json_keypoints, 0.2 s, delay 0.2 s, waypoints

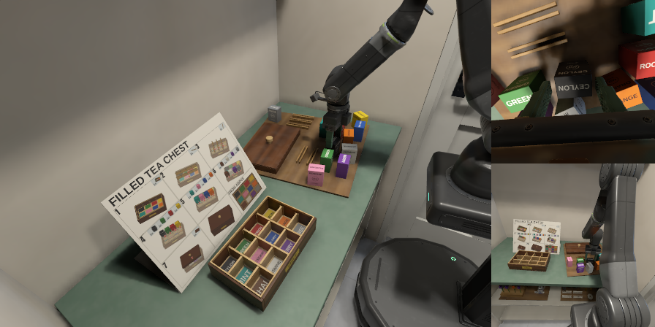R 482 -74 78, 0 0 -100, -20 -98 0, 62. Base. Camera 348 755 667, 41 -65 -64, -89 -45 -11
{"arm": {"points": [482.3, -74.0, 197.5, 490.3, -33.4, 77.6, 473.9, -114.0, 77.5]}, "base": [0.0, 0.0, 0.000]}

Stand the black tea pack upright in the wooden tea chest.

{"arm": {"points": [482.3, -74.0, 197.2, 486.5, -52.9, 77.3, 478.0, -94.3, 77.2]}, "base": [0.5, -0.7, 0.000]}
